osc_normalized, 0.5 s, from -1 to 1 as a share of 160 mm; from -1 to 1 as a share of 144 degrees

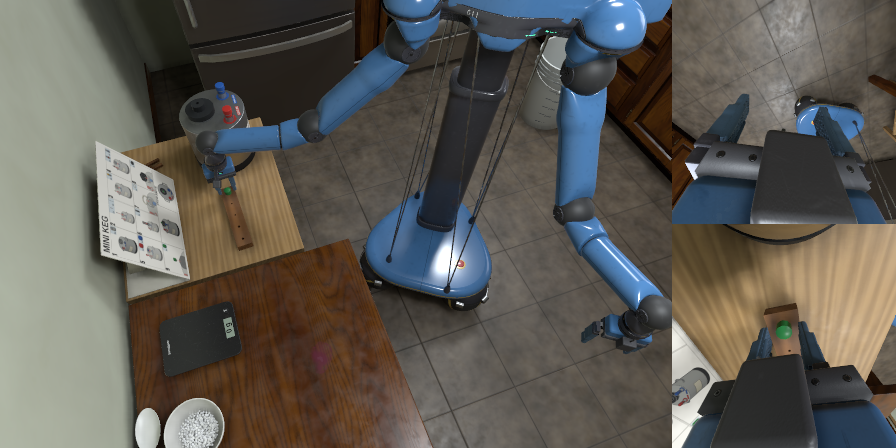R 316 -737 55, 0 0 -100, -60 80 0, 40. L 526 472 85, 0 0 -100, 0 -100 0, 94. Base. Camera 1053 -87 1250, -50 -17 -85, -29 96 -3

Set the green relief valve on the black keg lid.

[0.003, 0.000, -0.083, 0.000, 0.000, 0.000, 1.00, 0.000, 0.000, 0.000, 0.000, 0.000, 0.000, -1.00, 0.000, 0.000, 0.000]
